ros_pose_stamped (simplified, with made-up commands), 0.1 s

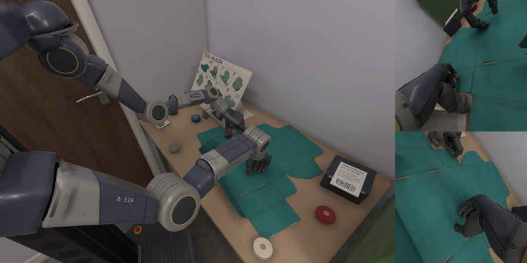R 565 37 21, -23 -14 -96, 74 62 -27, 24, tips 15 27 125, 21 66 125, 4 66 125, -13 67 122, -28 69 109. L 603 277 5, 17 -1 -98, -67 73 -13, 28, tips 16 -17 107, 16 -76 107, 6 -43 74, -10 -40 66, -21 -39 59. Base. Camera 330 -366 649, 9 74 -66, 97 -22 -12
right_pose: {position: {x: 0.5651, y: 0.0372, z: 0.0214}, orientation: {x: -0.422, y: -0.897, z: 0.113, w: 0.074}}
right_gripper: {position: 0.0239}
right_thumb: {thumb_x: 0.0150, thumb_y: 0.0274, thumb_z: 0.1245}
right_index: {index_x: 0.0212, index_y: 0.0661, index_z: 0.1249}
right_middle: {middle_x: 0.0041, middle_y: 0.0665, middle_z: 0.1251}
right_ring: {ring_x: -0.0125, ring_y: 0.0672, ring_z: 0.1217}
right_little: {little_x: -0.0277, little_y: 0.0689, little_z: 0.1093}
left_pose: {position: {x: 0.6026, y: 0.2772, z: 0.0045}, orientation: {x: -0.368, y: 0.926, z: -0.037, w: 0.079}}
left_gripper: {position: 0.0279}
left_thumb: {thumb_x: 0.0162, thumb_y: -0.0170, thumb_z: 0.1065}
left_index: {index_x: 0.0161, index_y: -0.0764, index_z: 0.1074}
left_middle: {middle_x: 0.0061, middle_y: -0.0434, middle_z: 0.0743}
left_ring: {ring_x: -0.0099, ring_y: -0.0400, ring_z: 0.0662}
left_little: {little_x: -0.0209, little_y: -0.0393, little_z: 0.0594}
base: {forward: 0.0000, left: 0.0000, turn_left: 0.000}

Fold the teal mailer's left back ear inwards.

right_pose: {position: {x: 0.5548, y: 0.0315, z: -0.0008}, orientation: {x: -0.421, y: -0.893, z: 0.131, w: 0.089}}
right_gripper: {position: 0.0431}
right_thumb: {thumb_x: 0.0151, thumb_y: 0.0276, thumb_z: 0.1245}
right_index: {index_x: 0.0230, index_y: 0.0896, index_z: 0.1270}
right_middle: {middle_x: 0.0035, middle_y: 0.0820, middle_z: 0.1305}
right_ring: {ring_x: -0.0126, ring_y: 0.0671, ring_z: 0.1217}
right_little: {little_x: -0.0277, little_y: 0.0687, little_z: 0.1092}
left_pose: {position: {x: 0.6050, y: 0.2750, z: -0.0054}, orientation: {x: -0.367, y: 0.926, z: -0.033, w: 0.077}}
left_gripper: {position: 0.0280}
left_thumb: {thumb_x: 0.0158, thumb_y: -0.0166, thumb_z: 0.1063}
left_index: {index_x: 0.0157, index_y: -0.0765, index_z: 0.1073}
left_middle: {middle_x: 0.0061, middle_y: -0.0435, middle_z: 0.0745}
left_ring: {ring_x: -0.0099, ring_y: -0.0400, ring_z: 0.0660}
left_little: {little_x: -0.0213, little_y: -0.0393, little_z: 0.0590}
